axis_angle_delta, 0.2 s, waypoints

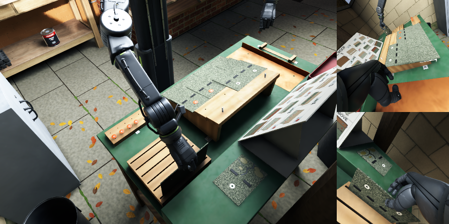R 645 -437 978, -5 0 -100, 100 1 -5, 16, tips 13 25 104, 20 53 105, 6 54 105, -9 34 55, -18 33 50. L 388 302 1020, 0 0 -100, -51 86 0, 7, tips 15 -25 91, 15 -54 92, 5 -37 62, -8 -33 55, -18 -32 50. Base. Camera 899 -661 1625, -53 37 -76, 64 76 -8

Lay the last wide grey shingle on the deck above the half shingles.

right position: 0.0 -0.1 -0.2; rotation: -0.76 -0.61 -0.20 0.2; gripper: 0.8; thumb: 0.0 0.3 0.0; index: 0.0 -0.6 0.0; middle: 0.0 -0.5 0.0; ring: 0.0 0.0 0.0; little: 0.0 0.0 0.0
left position: -0.1 0.0 0.0; rotation: -0.74 0.37 0.56 1.0; gripper: 0.7; thumb: 0.0 0.1 0.0; index: 0.0 0.0 0.0; middle: 0.0 0.0 0.0; ring: 0.0 0.0 0.0; little: 0.0 0.0 0.0
base: 0.0 0.0 0.0
